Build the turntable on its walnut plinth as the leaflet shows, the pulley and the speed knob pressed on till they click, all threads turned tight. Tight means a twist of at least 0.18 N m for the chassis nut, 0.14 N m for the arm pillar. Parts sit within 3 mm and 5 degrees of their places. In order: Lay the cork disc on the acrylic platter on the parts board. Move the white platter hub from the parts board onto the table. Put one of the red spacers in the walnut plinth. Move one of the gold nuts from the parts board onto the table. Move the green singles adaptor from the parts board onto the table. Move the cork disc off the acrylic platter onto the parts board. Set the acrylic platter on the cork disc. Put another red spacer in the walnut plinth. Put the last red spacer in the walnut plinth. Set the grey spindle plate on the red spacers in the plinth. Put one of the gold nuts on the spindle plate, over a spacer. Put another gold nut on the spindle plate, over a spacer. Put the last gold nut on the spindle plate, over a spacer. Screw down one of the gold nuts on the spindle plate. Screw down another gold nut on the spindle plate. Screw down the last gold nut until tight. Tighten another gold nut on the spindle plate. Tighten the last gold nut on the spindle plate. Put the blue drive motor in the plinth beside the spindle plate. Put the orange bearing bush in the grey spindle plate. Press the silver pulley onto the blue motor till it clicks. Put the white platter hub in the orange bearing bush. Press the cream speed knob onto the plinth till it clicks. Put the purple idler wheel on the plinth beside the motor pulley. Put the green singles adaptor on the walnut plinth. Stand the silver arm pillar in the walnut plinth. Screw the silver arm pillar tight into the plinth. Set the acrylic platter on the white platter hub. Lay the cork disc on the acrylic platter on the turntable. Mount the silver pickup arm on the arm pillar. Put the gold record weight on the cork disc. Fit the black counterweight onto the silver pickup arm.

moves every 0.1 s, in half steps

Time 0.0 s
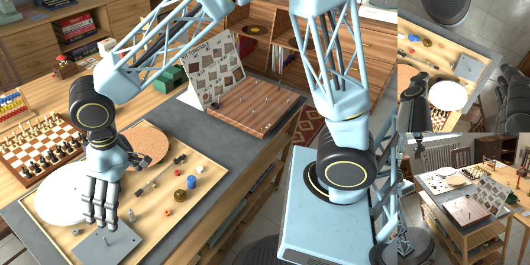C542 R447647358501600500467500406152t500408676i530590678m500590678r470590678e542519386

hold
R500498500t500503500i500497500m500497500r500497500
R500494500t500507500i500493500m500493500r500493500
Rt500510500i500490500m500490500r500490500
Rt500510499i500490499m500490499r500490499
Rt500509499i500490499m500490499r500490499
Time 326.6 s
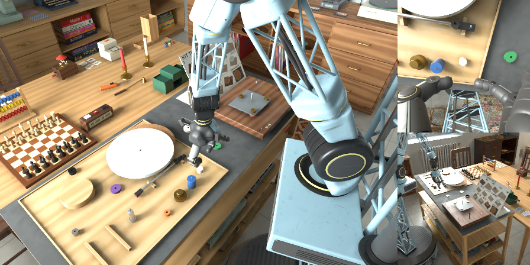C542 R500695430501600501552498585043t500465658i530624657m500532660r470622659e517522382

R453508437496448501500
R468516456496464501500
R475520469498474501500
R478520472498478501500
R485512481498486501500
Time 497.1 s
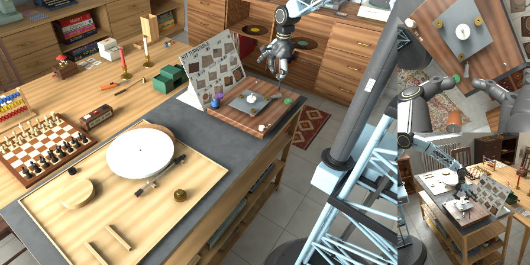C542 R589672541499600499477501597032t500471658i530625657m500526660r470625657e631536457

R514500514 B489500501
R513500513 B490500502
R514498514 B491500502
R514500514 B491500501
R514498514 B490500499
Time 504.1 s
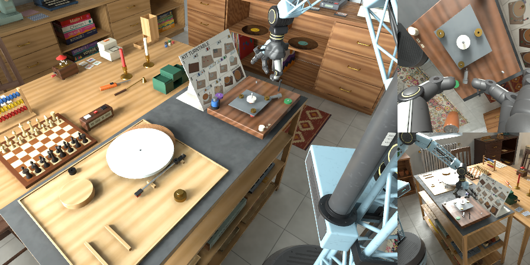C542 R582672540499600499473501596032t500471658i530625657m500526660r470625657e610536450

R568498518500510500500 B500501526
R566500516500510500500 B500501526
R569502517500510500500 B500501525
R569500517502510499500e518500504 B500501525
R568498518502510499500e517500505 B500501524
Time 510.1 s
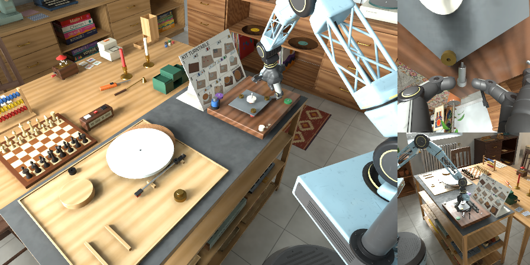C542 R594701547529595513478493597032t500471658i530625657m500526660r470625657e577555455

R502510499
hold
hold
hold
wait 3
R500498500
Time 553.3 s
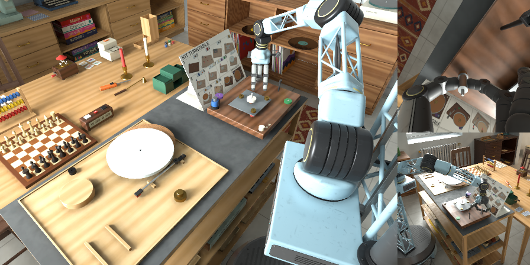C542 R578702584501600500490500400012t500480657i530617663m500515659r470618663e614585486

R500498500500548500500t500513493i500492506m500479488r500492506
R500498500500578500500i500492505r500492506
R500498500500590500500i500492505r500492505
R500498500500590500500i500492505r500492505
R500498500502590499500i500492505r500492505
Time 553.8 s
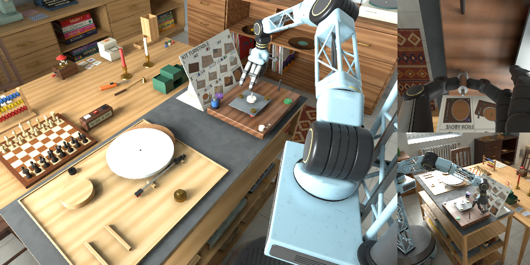C542 R578702584500600499427499432011t500480657i530605671m500515659r470606671e609582486

R500498500502590499500i500492505r500492505
R500498500502590499500i500492504e476488499
R500498500500590500500
R500498500500590500500
R501498502502592499500
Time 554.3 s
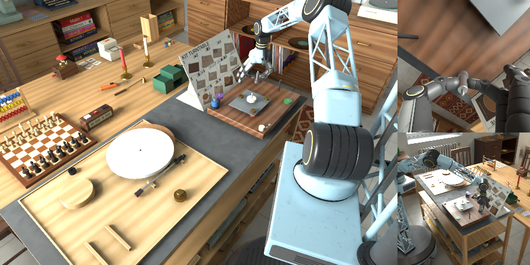C542 R578702585500600499400500501011t500480657i530596676m500515659r470599675e602579486

R503498500502592499500
R502498499500592500500
R502498499500594500500i500498501
R502498499499594498500
R502498499499594498500e470494501
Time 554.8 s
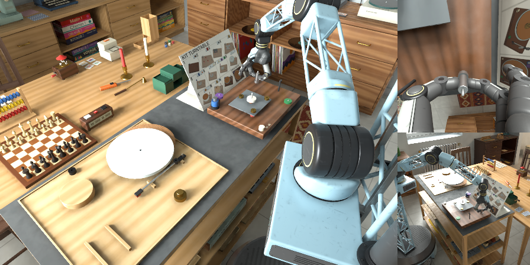C542 R578702585500600499444501583011t500480657i530595676m500515659r470599675e593576486

R502498499499594498500
R502498499502594499500
R502498499502594499500
R502498499500594500500
R502498499499594498500
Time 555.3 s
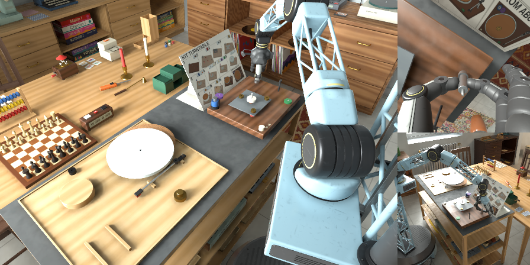C542 R578702585500600500528500596011t500480657i530594677m500515659r470599675e584574486

R500498497499594498500
R500498497500594500500e473498498
R500498497500594500500
R500498497500594500500
R500498497500594500500
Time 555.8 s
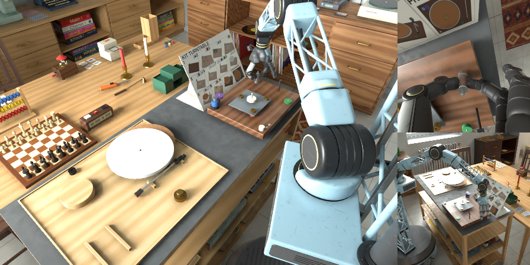C542 R579702585500600499592500540011t500480657i530594677m500515659r470599675e575574486

R500498497500594500500
R500498497500592500500
R500498497500578500500
R499498498500544500500
hold
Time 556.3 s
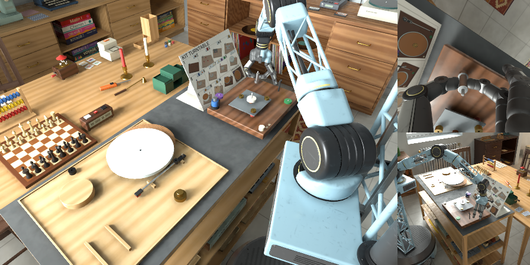C542 R579702585500600499597500478011t500480657i530594677m500515659r470599675e567576485

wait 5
R499496498
hold
hold
Rt500508497m500486493
Rt500501499m500497499
Rt500499500m500500501
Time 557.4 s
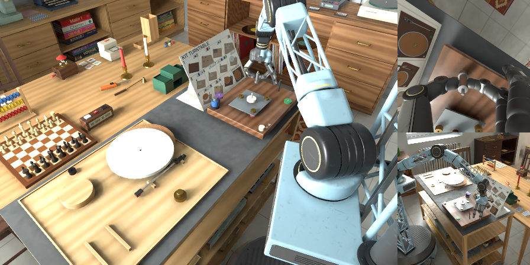C542 R579702585500600499598500478013t500479658i530594677m500516660r470599675e567575485

Rm500500499
Rt500499499m500500499
R499500498m500500499
Rt500496499m500503499
Rt500493500i500514493m500508499r500512493
Rt500495500i500519489m500508499r500515491
Rt500498501i500522486m500505500r500514491
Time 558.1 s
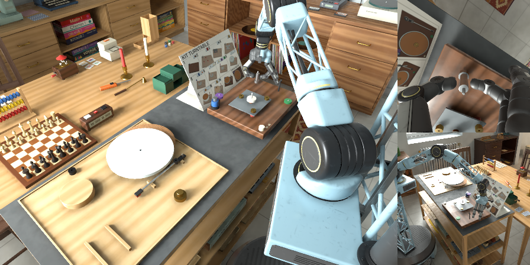C542 R578702585500600499598500478028t500473657i530608669m500524659r470611668e567575485

Ri500515489m500501501r500510493
Ri500512491
R500500500500486500500i500507494r500505496
R500500500500450500500i500504496m500499500r500506495
R501500502500418500500i500502498r500506494
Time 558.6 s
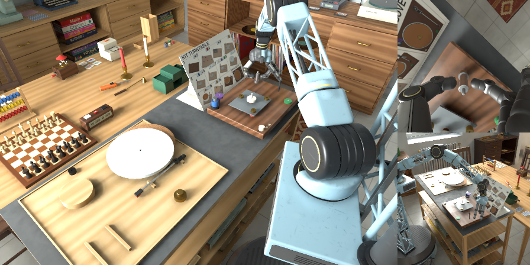C542 R578702585500600499600500502028t500473658i530623658m500524660r470621661e569575485

R500498500500406500500r500505495e540494502
R500498500500406500500r500504496
R500498500500406500500r500503497
R498500501498406501500r500503497
R500500500498408501500
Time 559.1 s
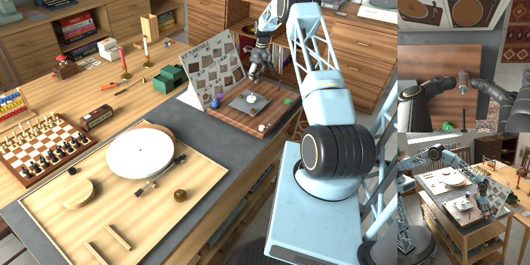C542 R578702585501600499561501579028t500473658i530625657m500524660r470619662e578574486

R500500500500408500500r500503497
R499500498500406500500r500506495
R499500498498406501500
R500500500498406501500r500505496e540504499
R500500500500406500500r500503497
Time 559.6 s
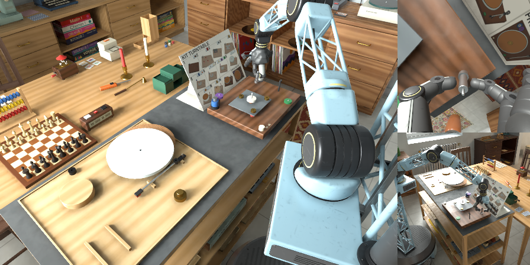C542 R578702585501600499487501599028t500473658i530625657m500524660r470623658e587575486

R499500498500408500500
R499500498498408501500
R500500500498406501500
R502498499500406500500e538508500
R500498497500408500500
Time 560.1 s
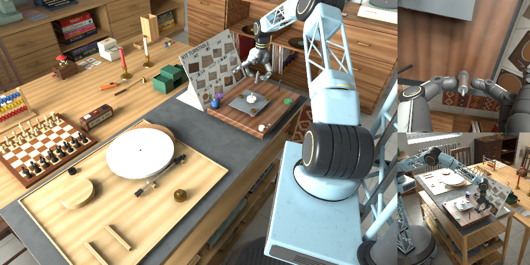C542 R578702585501600499411501546028t500473658i530625657m500524660r470625657e596576486

R499498498500408500500
R500500500498408501500
R500500500498410501500
R502500499500410500500
R499500498500410500500
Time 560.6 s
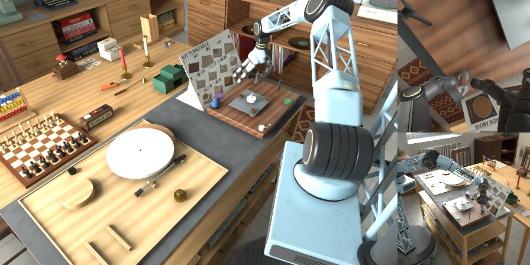C542 R578702584501600499407501463028t500473658i530625657m500524660r470625657e604579486

R499500498500410500500e534518501
R500500500500410500500
R502500499498412501500
R499500498498412501500
R500500500500410500500
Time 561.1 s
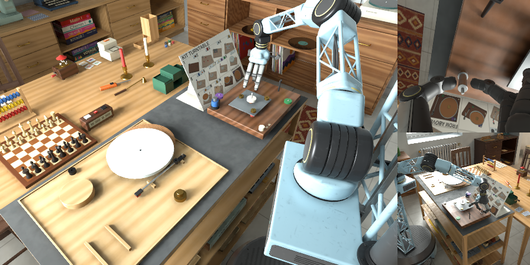C542 R578702584501600499465499406028t500473658i530625657m500524660r470625657e612584486

R503500500500424500500
R502500499501458502500
hold
hold
hold
hold
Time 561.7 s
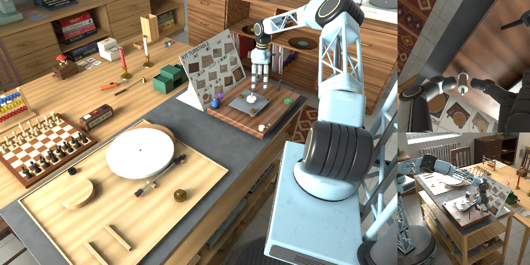C542 R578702584500600500492500400028t500473658i530625657m500524660r470625657e615585486

hold
R500500500
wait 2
R502500499
hold
Rt500503500m500497500
Rt500505500m500495500
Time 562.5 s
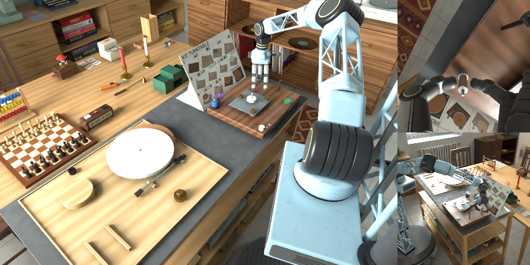C542 R578702584500600500492500400026t500474658i530625657m500524660r470625657e615585486

Rt500505500m500495500
Rt500504500m500495500
Rt500503500m500495500
Rt500498500m500495500
Rt500499500m500499500
Rt500504497i500498502m500493496r500498502
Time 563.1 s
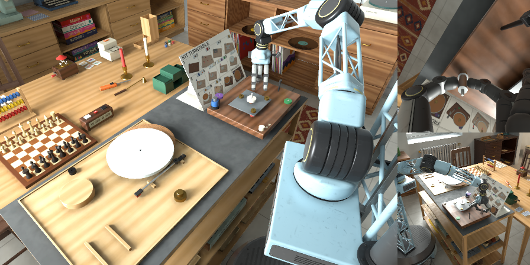C542 R578702584500600500492500400016t500477658i530625657m500516661r470625657e615585486

Rt500510495i500494505m500486492r500493506
Rt500514492i500493506m500479486r500493506
R500498500500514500500i500492506m500480488r500492506
R498498501500548500500t500513494i500492506m500479488r500492506e488494501
R498496501500578500500i500492506r500492506
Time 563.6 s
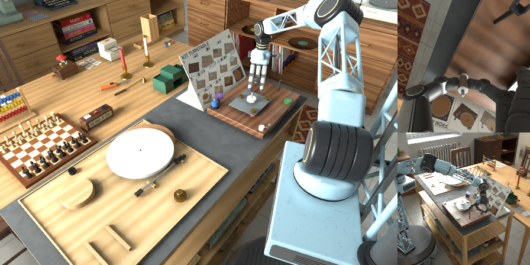C542 R578703584500600500476500403012t500480657i530615664m500515659r470615665e614585486

R498496501500590500500i500492505r500492505
R498498501500590500500i500492505m500478487r500492505
R498498501500590500500i500492505r500492505e474486500
R500498500502590499500i500492505r500492505
R500498500500590497500i500492504r500492504
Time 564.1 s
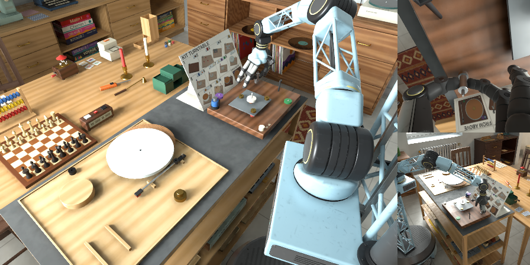C542 R578702584500600500408500460011t500480657i530602673m500515660r470602673e607580486

R500498500499590498500i500493503r500495502
R501498502500590500500i500495502r500497501e476492501
R501498502502590499500i500496502r500496501
R501498502502592499500
R501498502500594500500
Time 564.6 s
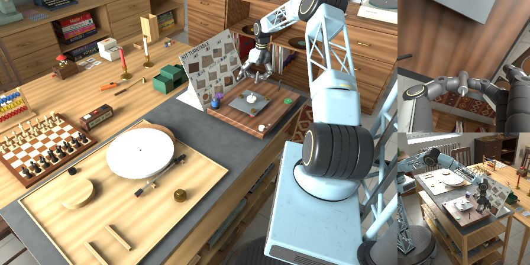C542 R578702585500600500410500543011t500480657i530595676m500515660r470594676e598577486

R503498500500594500500
R503498500500594500500
R503498500499594498500
R503498500499594498500e470496501
R502498499500594500500
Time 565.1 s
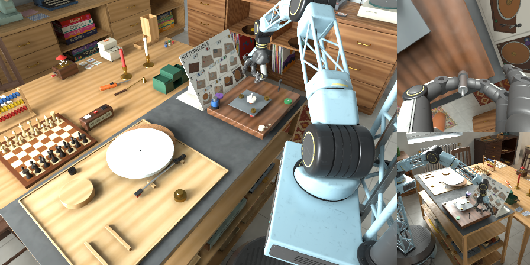C542 R578702585500600499476501597011t500480657i530594676m500515660r470594676e590575486

R503498498500594500500
R503498498499594498500
R503498498499594498500
R503498498502594499500
R503498498502594499500
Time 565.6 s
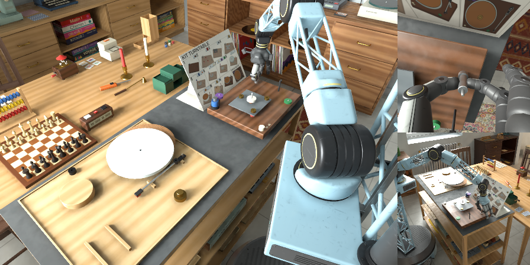C542 R578702585500600500559500581011t500480657i530594676m500515660r470594676e580574486

R502498496500594500500
R502498496500594500500e472502499
R502498496500594500500
R502498496500594500500
R500498497500592500500
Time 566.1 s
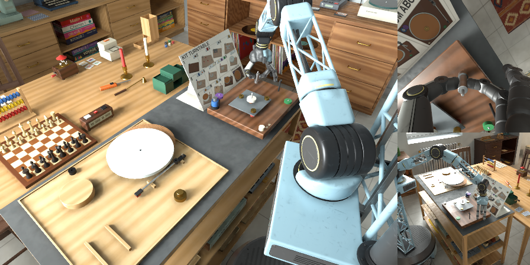C542 R579702585500600500599500515011t500480658i530594677m500515660r470594676e572575485

R500498497500578500500
R500498497500544500500
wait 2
Rt500511494m500481489
Rt500505498m500492496
Rt500499500m500499500
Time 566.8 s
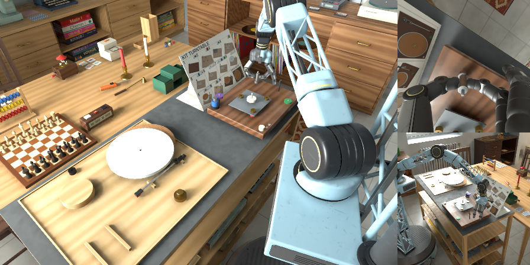C542 R579702585500600500598500478012t500480658i530594677m500515660r470594676e567576485

Rm500501500
hold
Rt500500499m500500499
Rt500498499i500504498m500502499r500504498
Rt500494499i500510495m500507499r500510495
Rt500493500i500517491m500509500r500516492
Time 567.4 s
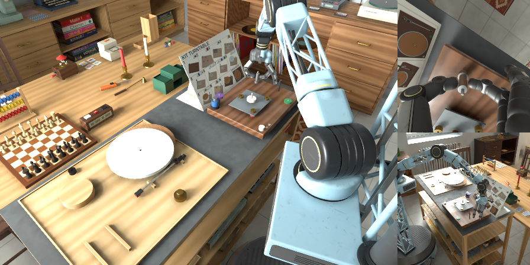C542 R579702585500600499598500478022t500475657i530601673m500521660r470600673e568575485

Rt500495500i500517490m500506500r500520488
Rt500499500i500516489m500502500
Rt500501500i500513490r500512491
R500500500500498500500i500510492r500509494
R500500500500468500500r500507495
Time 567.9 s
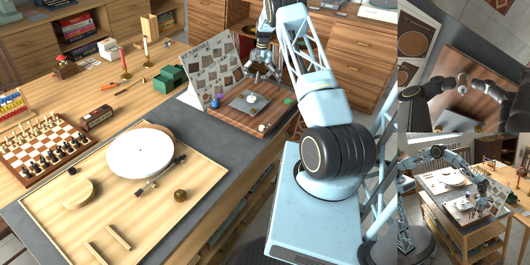C542 R579702585500600499598500481028t500473657i530622659m500525660r470622659e568575485

R500500500500432500500t500501501
R500498500500410500500i500502499
R500498500500406500500e540494502
R500500500500406500500
R500500500500406500500
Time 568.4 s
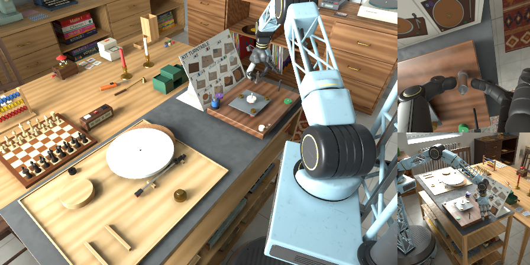C542 R579702585500600500585500553028t500474658i530624658m500525660r470625657e576574486

R499500498498406501500i500501499
R499498498498408501500
R501500502500408500500
R498500501500406500500
R499500498500406500500e540504502
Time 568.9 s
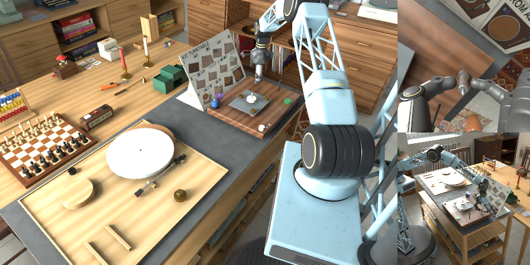C542 R578702585501600499505501600028t500474658i530623658m500525660r470625657e584574486

R499500498498406501500
R500500500498406501500
R498500501500408500500
R499500498500408500500
R500498497500406500500
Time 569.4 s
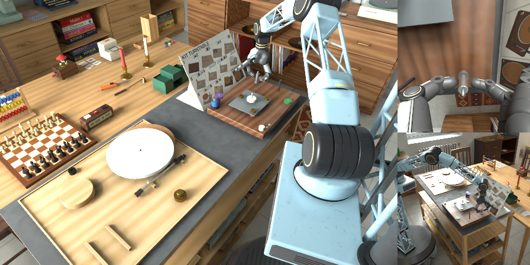C542 R578703585501600499426501568028t500474658i530623658m500525660r470625657e593576486

R502498499500406500500
R500498500498406501500e537514502
R499500498498408501500
R500502500500410500500
R499500498500410500500
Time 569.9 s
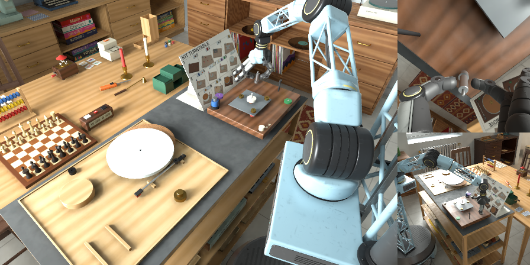C542 R578703585501600499401501488028t500474658i530623658m500525660r470625657e602579486

R499498498500410500500
R502500499500410500500e536516500
R502500499500410500500
R502500499498412501500
R500500500498412501500
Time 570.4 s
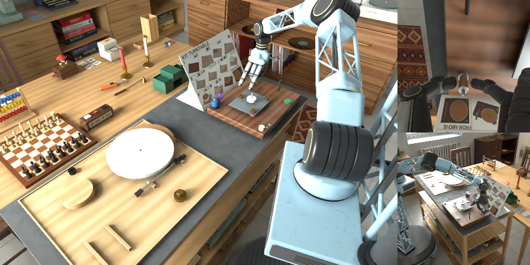C542 R578702584501600499443500418028t500474658i530623658m500525660r470625657e610583486

R500500500500410500500
R502500499500412500500
R500500497501440502500
hold
R500498500500498500500
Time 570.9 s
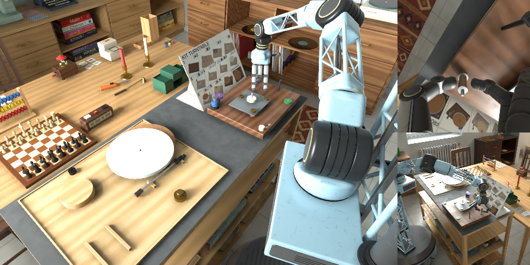C542 R578703584500600500492500400028t500474658i530623658m500525660r470625657e615585486

hold
R500500500
R500500500500500500500t500501500
Rt500504500m500496500
Rt500505500m500495500
hold
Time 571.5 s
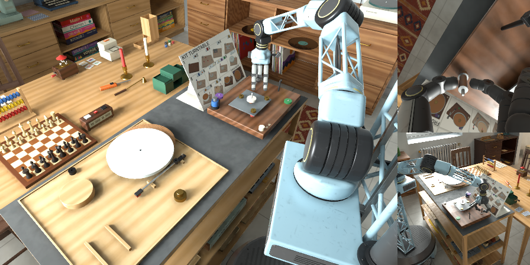C542 R578702584500600499492499400021t500477658i530623658m500521660r470625657e614585486

Rt500503500m500495500
Rt500503500m500495500
Rt500498499m500495500
Rm500499500
Rt500504498i500500499m500494497r500499501
R500500500t500510495i500497503m500486492r500496504
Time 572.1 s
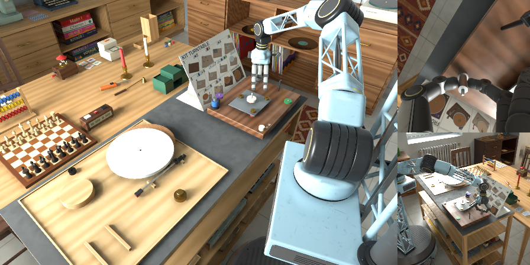C542 R578702584500600499492499400016t500477657i530623659m500516660r470624657e614585486

R500500500500502500500t500515493i500493505m500479487r500492507
R500500500500530500500t500513493i500492506r500491507e497498500
R500498500500566500500t500513493i500492506m500479488r500492506
R500498500500586500500t500513494i500492505r500492506
R498498501502590499500i500492505r500492505
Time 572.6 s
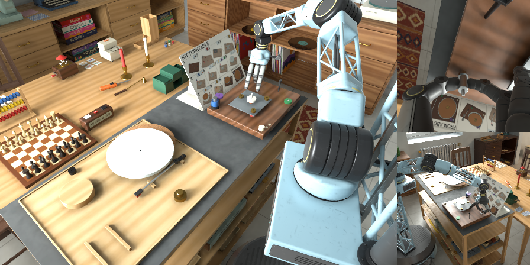C542 R578703584500600499453499412011t500480657i530611668m500515659r470613666e612584486

R500498500502590499500i500492505r500492505
R500498500500590500500i500492505r500494504e476486499
R500500500500590500500i500492504r500493504
R500500500500590500500
R500500500502590499500i500496502r500497501
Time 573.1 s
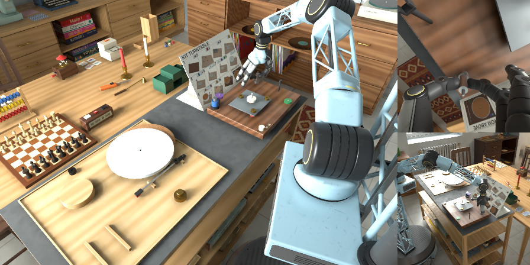C542 R578703584500600499405500468011t500481657i530600674m500516659r470603673e604580486

R500500500500590497500i500496502r500497501e472488499
R500500500499592498500
R500500500500594500500r500496502
R501500502500594500500r500496502
R501500502500594500500
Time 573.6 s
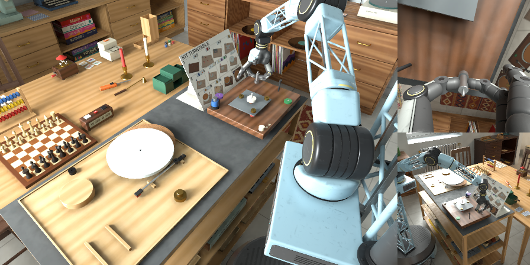C542 R578703585500600499419500558011t500481657i530595676m500516659r470597675e596577486

R503498500499594498500
R503498500500594497500
R503500500500594497500
R502500499500594500500e472496499
R502500499500594500500
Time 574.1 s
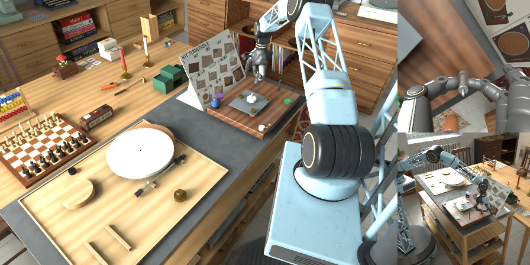C542 R578703585500600499493501600011t500481657i530595676m500516659r470596676e587575486

R502500499500594500500
R502500499500594500500
R503500498500594500500
R503500498499594498500
R503500498499594498500e472502499
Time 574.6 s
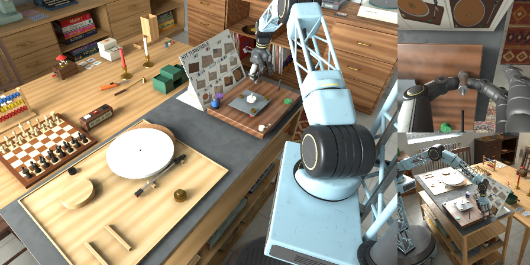C542 R578703585500600499572500569011t500481657i530595676m500516659r470596676e577574486

R503500498500592500500
R502500496500592500500
R500500497500594500500
R500500497500592500500
R500498497500562500500
